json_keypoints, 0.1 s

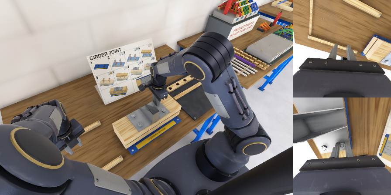R 447 -104 109, 0 -1 -100, 100 -2 0, 18. L 376 326 171, 0 0 -100, 35 -94 0, 29. Base. Camera 33 234 760, 54 -36 -76, -52 -85 3
{"right": {"points": [446.7, -103.6, 229.4, 427.7, -103.9, 109.3, 465.8, -104.9, 109.4]}, "left": {"points": [376.3, 326.4, 291.3, 384.7, 303.1, 171.3, 367.8, 349.1, 171.2]}, "base": [0.0, 0.0, 0.000]}

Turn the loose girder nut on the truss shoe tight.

{"right": {"points": [446.0, -104.4, 229.8, 422.4, -104.0, 109.7, 470.4, -104.7, 109.8]}, "left": {"points": [376.4, 326.4, 291.2, 384.8, 303.2, 171.2, 367.9, 349.1, 171.2]}}
